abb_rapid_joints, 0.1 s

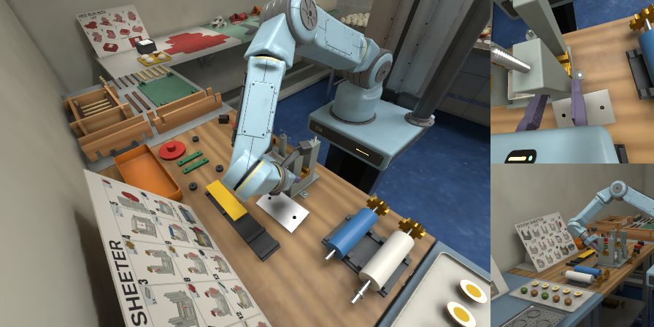R joints 6 58 29 83 -45 114 -13, 499 108 103, -78 0 -62, 1 100 0, 38. Torso joints 541. Base. Camera 815 343 539, -41 -59 -70, -78 62 -6
MoveAbsJ [6.2,58.0,28.6,83.2,-44.8,113.9,-12.8], vmax, fine, tool0;
g_MoveTo 37.6;
Set_torso [540.7];
Set_base [0.0,0.0,0.0];

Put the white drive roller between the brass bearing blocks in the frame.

MoveAbsJ [4.4,57.7,28.0,76.2,-49.5,122.9,-18.1], vmax, fine, tool0;
Set_base [0.0,-0.1,0.0];
